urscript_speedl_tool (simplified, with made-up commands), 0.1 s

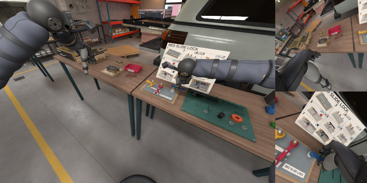R 262 368 471, 3 100 5, 55 -6 83, 9, tips 15 34 124, 24 58 125, 7 58 125, -10 41 57, -22 41 52. L -235 204 426, 0 100 0, 6 0 -100, 96, tips 15 12 123, 21 -106 124, 4 -106 125, -13 -107 122, -28 -104 102. Base. Camera 452, 0 66 75, 100 0 0

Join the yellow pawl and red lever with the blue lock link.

right: speedl(in_tool([0.239, -0.031, -0.017, 0.00, 0.00, 0.00]), a=5)
right: rq_move(255)
right: set_thumb([0.000, 0.000, 0.000])
right: set_index([0.000, 0.000, 0.000])
right: set_middle([0.000, 0.000, 0.000])
right: set_ring([0.000, 0.000, 0.000])
right: set_little([0.000, 0.000, 0.000])
left: speedl(in_tool([0.000, 0.000, 0.000, 0.00, 0.00, 0.00]), a=5)
left: rq_move(0)
left: set_thumb([0.000, 0.000, 0.000])
left: set_index([0.000, 0.000, 0.000])
left: set_middle([0.000, 0.000, 0.000])
left: set_ring([0.000, 0.000, 0.000])
left: set_little([0.000, 0.000, 0.000])
set_base([0.000, 0.000, 0.00])
